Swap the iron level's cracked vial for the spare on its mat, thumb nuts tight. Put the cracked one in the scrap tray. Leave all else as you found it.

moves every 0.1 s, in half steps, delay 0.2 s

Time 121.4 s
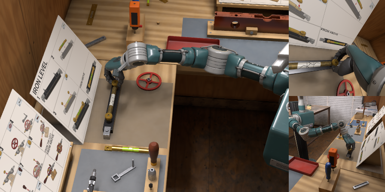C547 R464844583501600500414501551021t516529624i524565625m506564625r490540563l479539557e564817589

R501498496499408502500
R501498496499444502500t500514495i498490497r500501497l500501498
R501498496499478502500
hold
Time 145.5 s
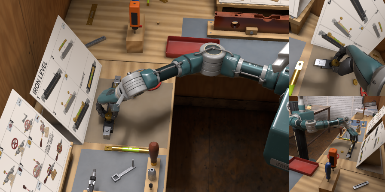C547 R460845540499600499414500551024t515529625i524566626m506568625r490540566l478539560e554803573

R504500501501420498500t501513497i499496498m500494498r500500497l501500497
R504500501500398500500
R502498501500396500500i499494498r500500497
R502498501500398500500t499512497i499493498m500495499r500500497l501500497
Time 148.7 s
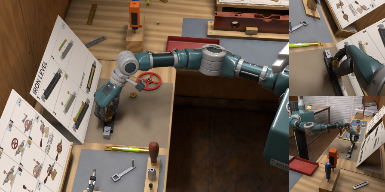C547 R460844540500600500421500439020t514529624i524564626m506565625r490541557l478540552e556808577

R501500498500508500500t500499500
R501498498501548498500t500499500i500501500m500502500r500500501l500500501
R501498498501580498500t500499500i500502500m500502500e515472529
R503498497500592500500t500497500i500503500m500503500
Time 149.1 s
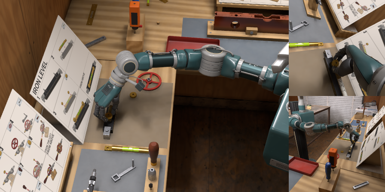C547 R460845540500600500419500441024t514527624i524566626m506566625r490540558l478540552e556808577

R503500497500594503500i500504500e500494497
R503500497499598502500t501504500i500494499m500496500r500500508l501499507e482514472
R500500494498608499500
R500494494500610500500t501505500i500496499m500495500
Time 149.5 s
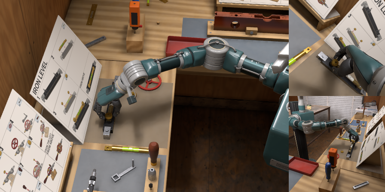C547 R460845541500600500400500500030t514525624i524569626m506569625r490541559l478540553e558803581

R501500496502574501500t501500500i499500500m500495500
R503498500502524501500t502503499i499497499m500499499
R503500500501462498500t502509498i499494499m500496498r500500498l500500498
R504500498500418497500t502513497i499493499m500495498r500500497
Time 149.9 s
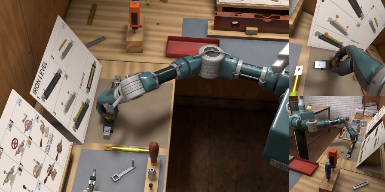C547 R459844540499600500417499556023t514527625i524566626m506565626r490541566l479539560e553803570

R503500500500398500500i499493498l501500497
R503500500500396500500t500512497i499492498m500495498r500500497
R503500497500398500500t499513496i499491497r500500497l501500497
R503500497500402500500t499515495i498490497m500494497r500500497
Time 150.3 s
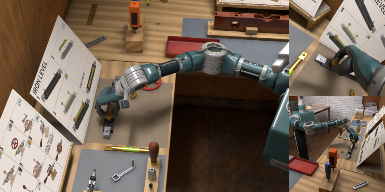C547 R460844540500600500400500506020t516529624i524565626m506564625r490541563l479539557e557806578

R503500497500408500500t499512497i498492498m500495498e488498477
R503500497499430502500t500505499i499497499m500498499r499500500l500500501
R503498497499460502500t501499500i500501500m500500501r500500502
R503500497498510499500t501499500i500501500m500501500
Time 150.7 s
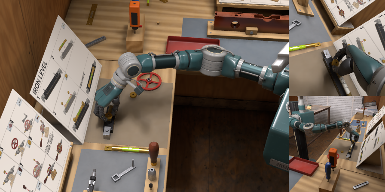C547 R460844541500600501417500444020t515530624i524565626m506564625r491540560l480539555e557809578

R503500497500558497500t501498500i500502500m500502500
R503498497500586500500t501498500i500502500m500502500e517480530
R503498497500594500500t501496500i500504500m500504500e507486511
R501498498500598500500t500497500e493494486
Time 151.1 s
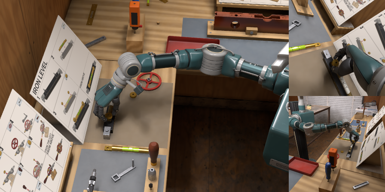C547 R460845540501600500410501457025t516527624i524567626m506567625r491540562l479539556e557808579

R500498497500606500500t499505500i500494500m501500500r499500504l500500504
R500502494500616500500t499505500i499494500m501500500
R500498494502598501500t499505500i499493500
R501498496502556501500i499497499m500498499
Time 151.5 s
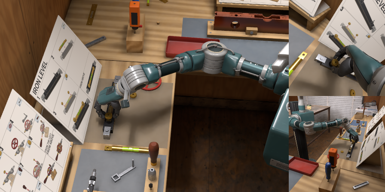C547 R460845541501600500403501525026t515527624i524567626m506569625r490540564l479539558e557806578

R503498500500498500500t501508498i499495498m499495499r500500499l500500498
R503500503501442498500t503514496i499493497m499493498r500500497
R503500503501408498500i499493498l501500497
R503498500500396500500t501514496i499492498r500500497l501501497
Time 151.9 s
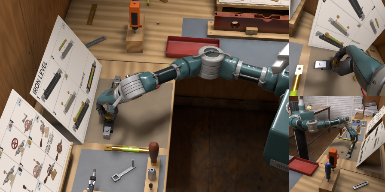C547 R459844540500600500413500549021t515529624i524564625m506567625r490540565l479539559e553804570

R503498500500396500500t499514496i499491498r500500497
R501498498499400502500r500500497l500500498
R501498498499404502500t498513496r500500497l500500498
R501498498499414502500t499509497i499494498m500497499r500500499
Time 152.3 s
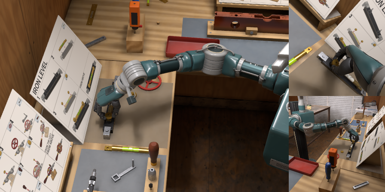C547 R460844540501600501402501482020t517530624i524565626m506566624r490540561l479540556e557809579

R501500498499438502500t500502500i500499500m500499500r500500501l500500501e487474476
R503500497499476502500t501499500i500501500m500501500
R501496498500528500500t501499500i500502500m500502500
R501500498500568500500t500499500i500502500m500502500
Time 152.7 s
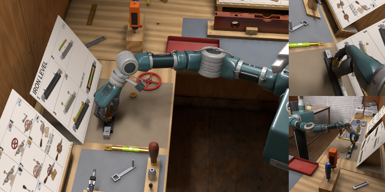C547 R460844541500600500422500437022t516529624i524565626m506566625r490540561l478540555e556810576

R501498498500588500500t500498500i500503500m500503500
R503498497500592500500t500497500i500504500e505482504
R501498496499594502500t498501500i499497500m501500501r500500505l501500504e490504481
R500500494500604500500t498505500i499493500m501496501
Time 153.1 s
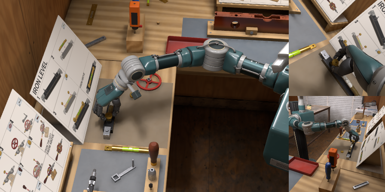C547 R460845541501600500403501477027t517527624i525568626m506569625r490540561l478540555e558805581

R500500494500616500500
R501496496502592501500t500502500i500499499m500494500l500500501
R501498496502546501500t501500500m500494500
R503498500501484498500t502504499i499495499m500498499
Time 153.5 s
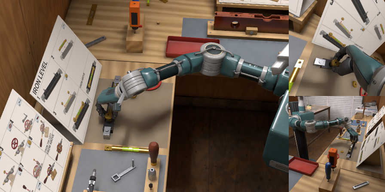C547 R460845541500600500412500548023t513528625i524565626m507566626r490540566l479539559e555804574

R503500497500432497500t502511498i499492499m499496498r500500499l500500499
R504500498498404499500t502516496i499491498m499494497r500500497l500500497e526516562
R504500498500398500500t501518495i499490497m499493497l501500497
R503500497500400500500i498489497m500493497r500500497
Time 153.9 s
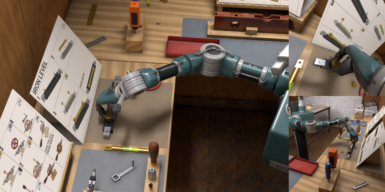C547 R459844541501600500405500531021t514528625i524564626m506565626r490540565l479539559e555804573

R503500497500404500500r500500497l501501498e504516508
R503500497500406500500l501500498
R503500497499420502500r500500497l500500498
R503500497497452500500t501516495i499488496l500500498
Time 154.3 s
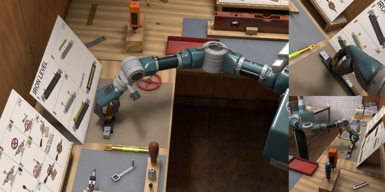C547 R460844541500600501407501464020t514530625i524565626m506564625r490540561l479540556e558807580

Rt501515496i499489497m500494498r500501497l500500498
R504500495t500512496i499491497m500496498l500501498
Rt501514496i498491497m500495498r500501498l500501498
Rt501512497i498492498
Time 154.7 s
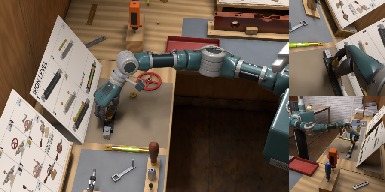C547 R459844541500600500421500439020t513529625i525564626m506564625r490540558l479540553e556809577

R503500497500494500500t501505499i499497499m500498499l500499500
R503500497500488500500t501500500i501500500m500500501r500500501l500499501
R503498497500518500500t501499500i501501500m500501500
R503498497501558498500t500498500i500502500m500502500
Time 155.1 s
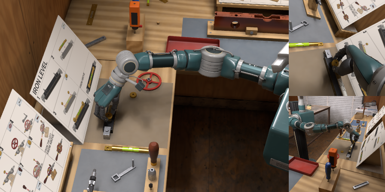C547 R459844540500600499422500437021t512529625i524565626m506565625r490541557l478540552e556809576

R504498498500586500500t500498500i500503500m500502500e517478533
R501500498502594501500t501496500i500505500m500504500e507488511
R501498498502598501500i500504500m500505499r500500503l500500503
R498498496500606500500t502507500i499498500m500494500r500499508l501499507
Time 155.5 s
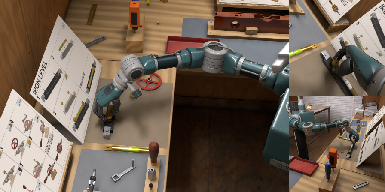C547 R460844541500600500404500472027t513526625i525567626m506568626r490541558l478540553e558807580

R500496494499616502500t502507500i499498500m500494500
R501500496499598502500t501507500
R501498496500556500500t501500499m500494499
R501498498501498498500t502507498i500495499m500495498
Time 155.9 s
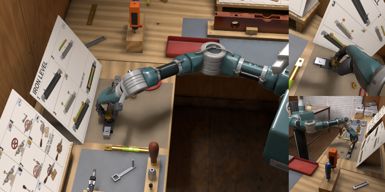C547 R460844540500600499410500544023t514529625i524568626m506566626r490540565l479539559e555804575

R501500498501442498500t503513496i499492498m499493497r500500497l500500498
R503500500500408500500t503519495i499491498m499492497
R503498497500396500500r500500497l501500497
R503498497500396500500t500515496i499493498m500494498r500500497l501501497
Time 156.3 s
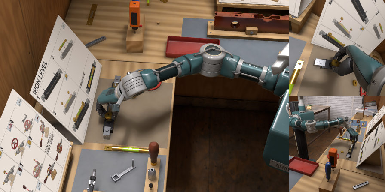C547 R460845541500600500406500534021t515529624i524565625m506564625r490540564l479539558e555804573

R501498496500400500500t500516495i499491497m500493497r500500497
R501500496500406500500r500500497l500500498
R501500496499416502500t500510497i499494499m500495498r500500499l500500499e487484476
R504498495499440502500t500503500i500499500m500499500r500500501l500500501
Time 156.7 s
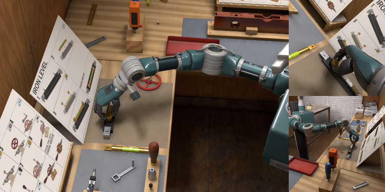C547 R460844541501600500406501465020t515530624i524566625m506564626r491540561l479540555e558810580

R503498497502478501500t501500500i500501500m500501500
R503500497500528500500t501499500i500502500m500502500
R503498497500568500500t501499499i500503500m500502500
R503498497500588500500t501499500i500504500m500503500
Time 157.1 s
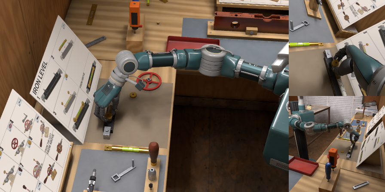C547 R459844540500600500421500438023t515528625i524566625m506565626r491540561l479539555e556807576

R503498497500594500500t501496500i500504500m500505500r500500501l500500501e503480503
R501500498500596500500t500501500i500498500m501499499r499500505l500500504e490500481
R501500498500604500500t500506500i500495500m501499500
R500498497500614500500t499506500i500494500m500499500
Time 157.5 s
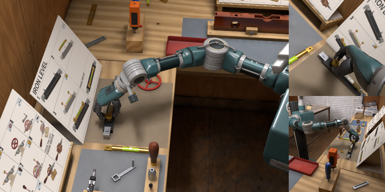C547 R460844540500600500400500493030t516525625i524571625m506570626r491540562l479539556e558804581

R500500497502592501500t500505500i500494500
Rt501504499i499498499m500498499
R502500501501484498500t502510497i499496498m500494498r500501498l500500498
R502500501501432498500t503516495i498494498m500492498r500500497
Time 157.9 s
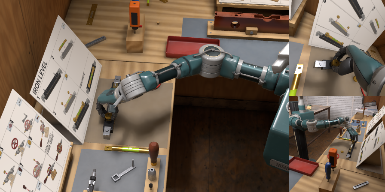C547 R460844540499600500417500555023t514529625i524565626m506568626r490540566l479539560e554803571

R502498501500406500500t503514495m500494498l501500497e526516559
R503498500500398500500t501515495i499493498r500500497e522512548
R501498498500400500500t500515495r500500497l501501498
R501498498500402500500t499515496r500500497l500500498e504518508
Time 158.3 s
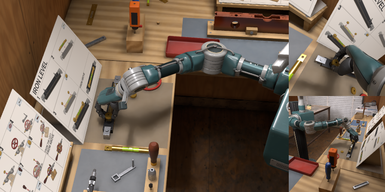C547 R460845540500600500401500514020t517530624i523565625m506565625r490540563l479540557e556805577

R501498498499406502500r500500497l500500498
R501498496499418502500t499509498i499495499m500497499r500500499
R501500496499442502500t500501500i500499500m500499500r500500501l500500501
R501500496499482502500t500499500i500501500m500501500
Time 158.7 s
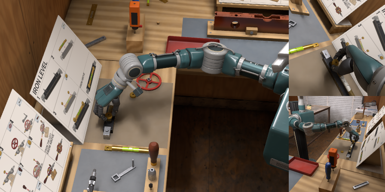C547 R460844541500600500413500451020t517531624i524566625m506565625r490540560l479540554e558807579

R503498497500534500500t500499500i500502500m500502500
R503498497500574500500t500499499i500502500m500503500e515486531
R503498497500592500500t500498499i500503500m500503500
R503500497500598500500e497496497
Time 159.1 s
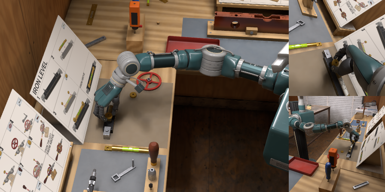C547 R460844541500600500413500450024t516528625i524567625m506567625r490540561l478540555e557809578

R501498496500600500500t499502500i500497500m500498500r500500505l501499504
R500500494499610502500i500495500m500496500
R500498497500612500500t499503500i500495500
R501500496500580500500t500499500i499500500m500496500
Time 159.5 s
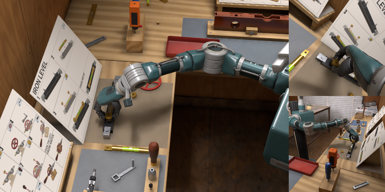C547 R460844540500600500401500515025t516528624i524568625m506568625r490540564l479539558e557807579

R501500498501530498500t500502500i499499500m500499500
R503500500501468498500t501508498i499496499m500497499r500501498l500500499
R503500500500422500500t501511497i500494498m500496498r500500497l500500497
R503500500500398500500r500500497l501500497
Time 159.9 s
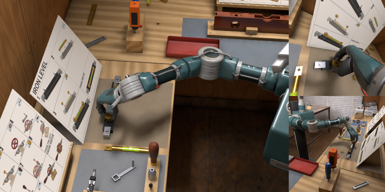C547 R459844540500600500416500554023t515528624i523566626m506566625r490540566l479539559e553804569

R503500500500394500500t500511497i499494498m500495498r500500497l501501497
R501498498500398500500t499512497r500500497
R501498498499404502500t500513496i499493498m500494498r500500497l500500498
R501498498499408502500i499492498r500500497l500500498e490486484
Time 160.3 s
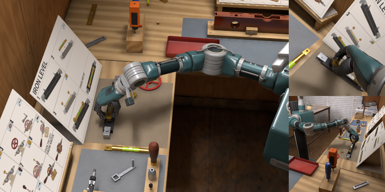C547 R460844540501600500401501490021t516530624i524565625m506565625r490540562l479539556e557808579

R503500497499432502500l500500498
R503498497499466502500r500501497l500501498
hold
hold
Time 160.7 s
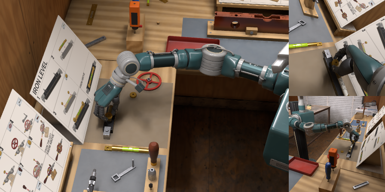C547 R460844541500600500420500440020t516530624i524564625m506565625r490540559l479540553e557808578

R503498497501494498500t500511497i499494498r500501499l500501499
R503498497501492498500t500505499i499497499m500497499
R503498497500524500500t500499500i500501500m500501500r500500501l500500501e504492511
R503498497500562500500r500499501l500499501
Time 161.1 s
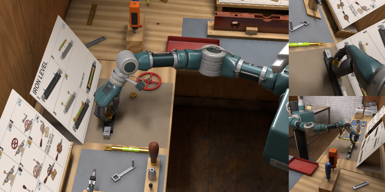C547 R460844541500600500422500437020t516530624i524565625m506565625r490541557l478541552e556808577

R501498498500586500500t501499500i500502500m500502500
R501500498500592500500t501498500i500502500m500502500
R500500497502594501500t501498500i500502500m500502500e490498484
R500498497500602500500t499499500i500501500m500496500r500500508l501499507
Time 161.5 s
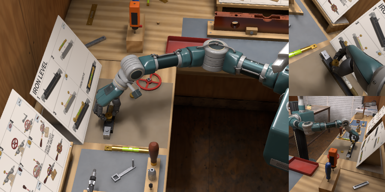C547 R460844541501600500403501474025t515528624i524567625m506567625r490540558l478540552e558805580

R501500496499614502500t499499500m500496500
R501500496500598500500m500496500
R501498496502556501500m500496500
R501500498501498498500t500502500i499499500m500498499
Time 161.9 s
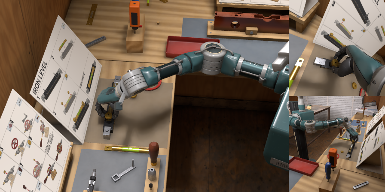C547 R460844541500600499410500544026t515526624i524568625m506565625r491540565l479539559e555804575

R504500498501442498500t501509498i499496499m500496498r500500498l500500498
R504500498500408500500t501510498i499495499m500496498r500500497
R503498500500398500500t500504499i500499500m500497499l501500497
R501498498500400500500t499505499i500498500m500495499r500500497
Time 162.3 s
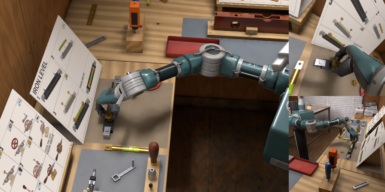C547 R460844540500600500406500534022t516528624i523566625m506565625r490540564l479539558e554804573

R501500498500404500500t498507498i500497499m500494498l501501498e507506514
R503500497499406502500t498508498i500496499r499500497l500500498
R503498497499414502500t499506498i500497499m500495498r500500498
R503500497497436500500t500501500i500499500m500499500r500500501l500500501
